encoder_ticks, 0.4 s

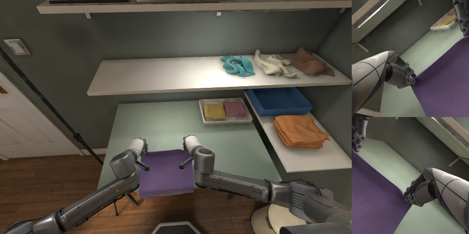R joints 18 33 -68 105 -20 -61 77, 522 -88 894, 22 4 -97, 96 17 22, 0, tips 17 40 136, 26 53 135, 8 54 136, -11 51 132. L joints 8 33 -54 108 -18 -54 64, 521 139 895, 22 -4 -98, -96 16 -22, 0, tips 17 -42 136, 25 -57 136, 6 -54 137, -11 -52 132. Torso joints 928. Base. Camera 131 -5 1622, 65 -4 -76, -6 -100 0
2256,2428,1273,3247,1817,1352,2925,0,17,40,136,26,53,135,8,54,136,-11,51,132,2139,2427,1429,3271,1840,1429,2779,0,17,-42,136,25,-57,136,6,-54,137,-11,-52,132,928,0,0,2048

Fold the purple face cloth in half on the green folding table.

2289,2401,1277,3175,1900,1365,2909,0,19,56,130,23,45,132,7,49,134,-11,52,132,2181,2401,1425,3198,1910,1420,2764,0,19,-59,130,24,-49,133,6,-48,134,-11,-51,132,928,0,0,2048
